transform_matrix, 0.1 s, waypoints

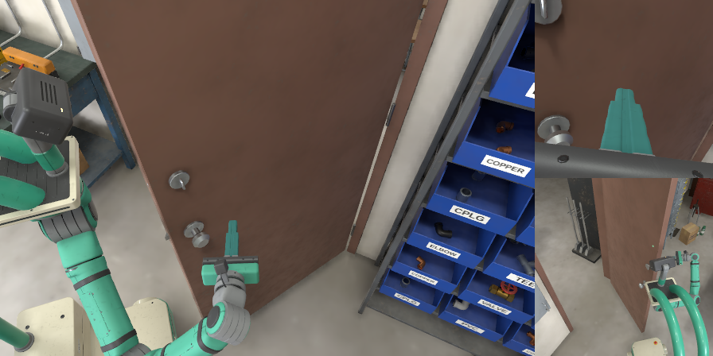R 469 -173 1237, 28 94 -21, 96 -29 0, 0. Camera 390 -704 2091, 20 60 -78, 95 -32 -1
matrix: 0.057 0.958 0.280 0.469 0.198 -0.285 0.938 -0.173 0.978 0.002 -0.207 1.237; gripper: 0.000

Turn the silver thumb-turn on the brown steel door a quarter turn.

matrix: 0.036 0.977 0.212 0.465 0.180 -0.215 0.960 -0.093 0.983 0.004 -0.183 1.244
